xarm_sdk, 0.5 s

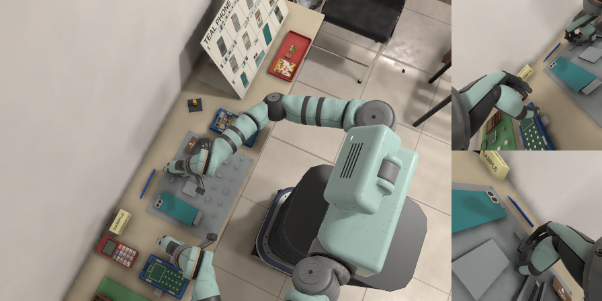R 584 94 -1, 4 3 -100, 98 20 4, 14, tips 14 21 90, 14 58 92, 5 36 63. L 469 309 119, 0 0 -100, -100 0 0, 30, tips 12 -18 104, 20 -61 105, 5 -61 105. Base. Camera 307 298 1257, 13 -26 -96, -91 -42 0
right.set_servo_cartesian([583.7, 93.7, -1.0, 177.5, -1.2, 101.4])
right.set_gripper_position(148)
right.move_thumb(13.7, 20.5, 90.5)
right.move_index(14.3, 58.0, 91.7)
right.move_middle(5.2, 36.4, 62.7)
left.set_servo_cartesian([468.7, 309.4, 119.1, -179.9, -0.3, -89.9])
left.set_gripper_position(321)
left.move_thumb(12.4, -17.9, 104.5)
left.move_index(19.9, -61.0, 105.1)
left.move_middle(5.2, -60.9, 105.0)
base.move(0.0, 0.0, 0.0)

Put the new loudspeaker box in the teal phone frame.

right.set_servo_cartesian([583.7, 93.8, -0.8, 177.5, -1.2, 101.4])
right.set_gripper_position(46)
right.move_thumb(14.8, 25.5, 90.5)
right.move_index(15.1, 48.9, 91.8)
right.move_middle(5.2, 36.4, 62.9)
left.set_servo_cartesian([468.7, 309.6, 119.0, -179.9, -0.2, -89.9])
left.set_gripper_position(323)
left.move_thumb(12.5, -18.2, 104.5)
left.move_index(20.3, -61.6, 105.1)
left.move_middle(5.2, -61.0, 104.9)
base.move(0.0, -0.1, 0.0)
